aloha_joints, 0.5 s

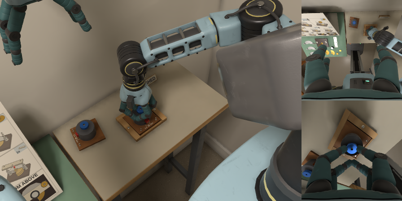R joints 89 27 -102 90 -91 78 29, 485 -80 65, 0 0 -100, -82 -58 0, 18, tips 19 -16 130, 19 17 131, -19 5 126, -19 -5 126. L joints 132 14 -100 58 -55 111 -43, 485 86 446, 0 0 -100, 0 -100 0, 112, tips 19 66 131, 19 -66 131, -19 -66 131, -19 66 131. Torso joints 726. Base. Camera 46 187 765, 51 -36 -78, -62 -78 -4
[2.301, 0.240, -1.752, 1.014, -0.957, 1.940, -0.745, 1.00, 0.019, 0.066, 0.131, 0.019, -0.066, 0.131, -0.019, -0.066, 0.131, -0.019, 0.066, 0.131, 1.548, 0.463, -1.777, 1.575, -1.593, 1.355, 0.499, 0.16, 0.019, -0.016, 0.130, 0.019, 0.017, 0.131, -0.019, 0.005, 0.126, -0.019, -0.005, 0.126, 0.726, 0.000, 0.000, 0.000]

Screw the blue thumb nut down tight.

[2.304, 0.240, -1.750, 1.013, -0.955, 1.943, -0.745, 1.00, 0.019, 0.066, 0.131, 0.019, -0.066, 0.131, -0.019, -0.066, 0.131, -0.019, 0.066, 0.131, 1.535, 0.424, -1.757, 1.469, -1.591, 1.368, 1.734, 0.03, 0.019, 0.015, 0.111, 0.019, -0.029, 0.096, -0.019, -0.026, 0.101, -0.019, 0.026, 0.101, 0.726, 0.000, 0.000, 0.000]
